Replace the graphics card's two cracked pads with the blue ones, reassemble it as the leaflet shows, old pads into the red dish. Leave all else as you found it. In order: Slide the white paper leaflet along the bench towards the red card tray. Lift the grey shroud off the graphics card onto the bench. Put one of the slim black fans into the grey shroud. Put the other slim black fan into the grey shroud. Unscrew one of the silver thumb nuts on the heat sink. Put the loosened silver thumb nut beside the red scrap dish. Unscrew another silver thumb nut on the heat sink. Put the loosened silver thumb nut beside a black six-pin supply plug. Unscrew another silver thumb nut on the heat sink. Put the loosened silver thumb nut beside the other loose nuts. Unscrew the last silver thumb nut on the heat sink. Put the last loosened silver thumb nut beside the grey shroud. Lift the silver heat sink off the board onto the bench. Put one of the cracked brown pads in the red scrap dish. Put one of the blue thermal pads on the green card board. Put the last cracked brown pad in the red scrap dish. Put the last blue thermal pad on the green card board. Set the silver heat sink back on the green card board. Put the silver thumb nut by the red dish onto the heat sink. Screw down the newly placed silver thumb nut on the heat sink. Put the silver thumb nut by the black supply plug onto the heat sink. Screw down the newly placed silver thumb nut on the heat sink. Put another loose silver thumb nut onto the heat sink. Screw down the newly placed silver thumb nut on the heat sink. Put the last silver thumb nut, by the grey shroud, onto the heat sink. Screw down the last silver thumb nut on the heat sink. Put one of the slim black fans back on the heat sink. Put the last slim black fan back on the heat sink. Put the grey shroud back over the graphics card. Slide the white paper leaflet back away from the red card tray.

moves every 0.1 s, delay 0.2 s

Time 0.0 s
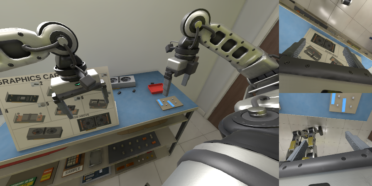C537 R536557329500600500581500558110e599534312 L455563308500600500419500442110e407516255 E464538

hold
E507500
E526499
E554499
E584498
E612498
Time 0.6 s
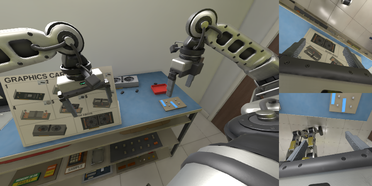C537 R542557327500600500585500553110e604534306 L460563311500600500415500447110e409516260 E468537

E635497
E651497
E659496
E659496
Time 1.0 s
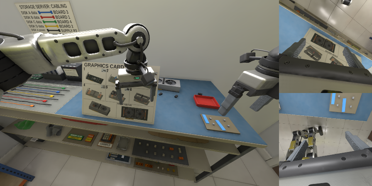C537 R584557294500600500600500507110e628534246 L504563319500600500400500494110e435516299 E496537

E651496
E635497
E612498
E584498
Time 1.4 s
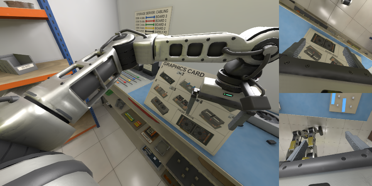C536 R606558225500600500581500441110e610535160 L561564295500600500419500559110e495517324 E536536

E551499
hold
hold
hold
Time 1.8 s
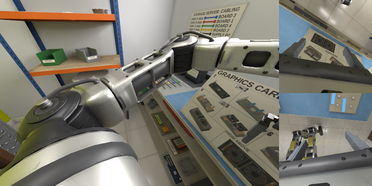C535 R598558187500600500556500417110e579535126 L580564269500600500445500583110e529517319 E556536

hold
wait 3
R500496500e500496500 L500496500e500496500
R500489500e500489500 L500489500e500489500
R500482500e501483501 L500482500e500482500
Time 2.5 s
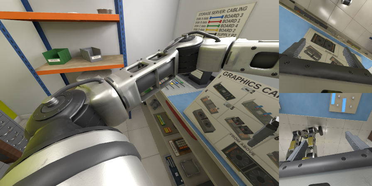C535 R598558186500600500554500416110e578535124 L581564268500600500446500584110e530517318 E557536

R500476500e502481502 L500476500e500478500
R500474500e501477501 L500473500e500476499
R500476500e500476500 L500476500e500477499
R500479500e500479500 L500480500e500479500
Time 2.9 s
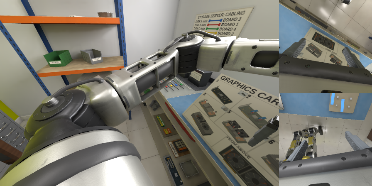C535 R598557186500600500554500416110e578534125 L581563268500600500446500584110e530515318 E557536

R500483500e500482500 L500483500e500481500
R500489500e497482498 L500488500e500485501
hold
hold
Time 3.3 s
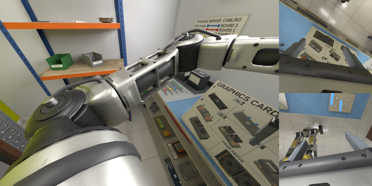C535 R598556186500600500554500416110e578535125 L581562268500600500446500584110e530516318 E557536

hold
hold
hold
L500500500 B500500499
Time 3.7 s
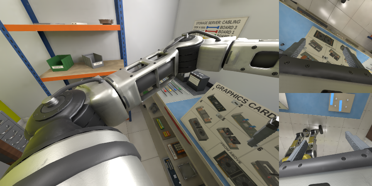C535 R598558186500600500554500416110e577534124 L581564268500600500446500584110e530517318 E557536

B500500493
B500500484
B500500474
L500500499 B500500465
B500500457
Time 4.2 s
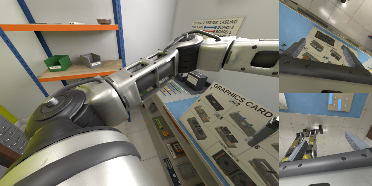C535 R598557186500600500554500416110e577534124 L581564268500600500446500584110e530517318 E557536

R500500499 B500500450
B500500443
B500500436
L501500499 B500500431
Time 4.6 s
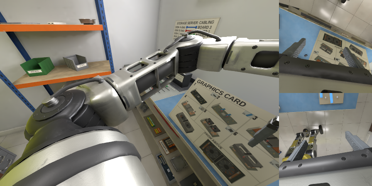C535 R598557185500600500554500416110e575534122 L581564268500600500446500584110e533517317 E557536

B500500427
B500500424
R499500499 B500500422
B500500421
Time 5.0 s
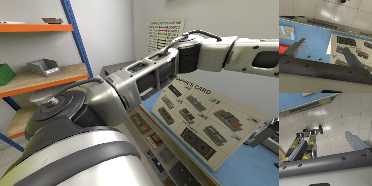C535 R598558185500600500554500416110e574534121 L581564267500600500446500584110e533517317 E557536

B500500422
B500500423
B500500425
B500500429
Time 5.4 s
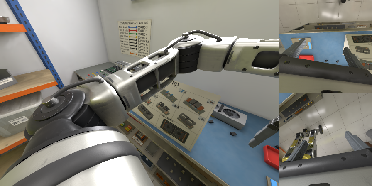C535 R597558185500600500554500416110e573533121 L581564267500600500446500584110e533517317 E557536

B500500434
B500500439
R500500501 B500500446
B500500453
